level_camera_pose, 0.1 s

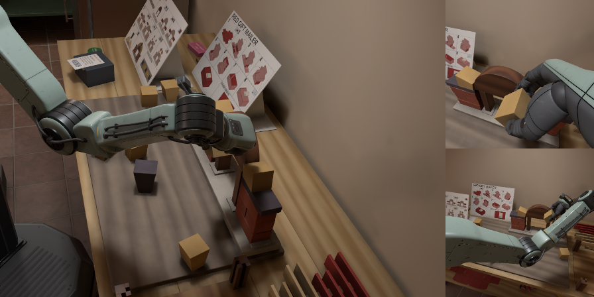R 73 648 795, -19 86 47, 94 1 35, 48, tips 19 21 149, 31 88 150, 9 88 150, -14 52 67. Base. Camera 926, 8 64 76, 99 -12 0
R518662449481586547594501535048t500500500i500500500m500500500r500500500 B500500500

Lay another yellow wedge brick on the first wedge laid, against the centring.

R524660444480583552594501534034t503529494i498485497m499485496
